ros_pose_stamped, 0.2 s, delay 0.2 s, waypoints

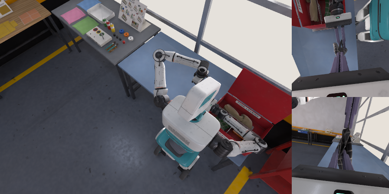R 344 134 200, 3 100 -7, 100 -3 0, 16. L 356 145 307, 1 0 -100, -100 3 -1, 3. Base. Camera -379 -138 1489, 30 39 -87, 69 -72 -8
right_pose: {position: {x: 0.3438, y: 0.1341, z: 0.1995}, orientation: {x: -0.522, y: -0.510, z: -0.491, w: 0.476}}
right_gripper: {position: 0.0160}
left_pose: {position: {x: 0.3558, y: 0.1452, z: 0.3072}, orientation: {x: -0.697, y: 0.718, z: -0.003, w: 0.001}}
left_gripper: {position: 0.0028}
base: {forward: 0.0000, left: 0.0000, turn_left: 0.000}

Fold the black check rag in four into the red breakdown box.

right_pose: {position: {x: 0.3435, y: 0.1342, z: 0.1993}, orientation: {x: -0.526, y: -0.509, z: -0.489, w: 0.474}}
right_gripper: {position: 0.0004}
left_pose: {position: {x: 0.3557, y: 0.1453, z: 0.3074}, orientation: {x: -0.697, y: 0.717, z: -0.003, w: 0.001}}
left_gripper: {position: 0.0062}
base: {forward: 0.0001, left: 0.0000, turn_left: -0.001}
